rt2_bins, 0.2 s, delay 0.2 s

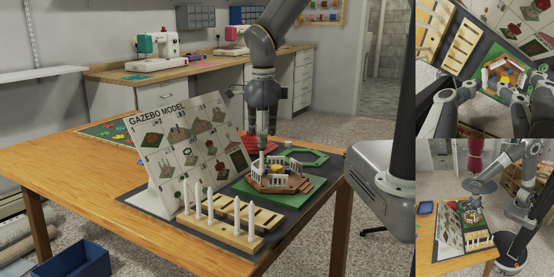R 364 322 190, 1 0 -100, 99 -15 1, 8, tips 0 -17 175, 30 97 175, 0 14 178, -30 95 176. Base. Camera -574 468 527, 94 1 -33, -1 -100 -4

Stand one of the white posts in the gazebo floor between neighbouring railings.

0 129 127 125 128 128 128 255 128 128 128 128 128 128 128 128 128 128 128 128 128 128 128
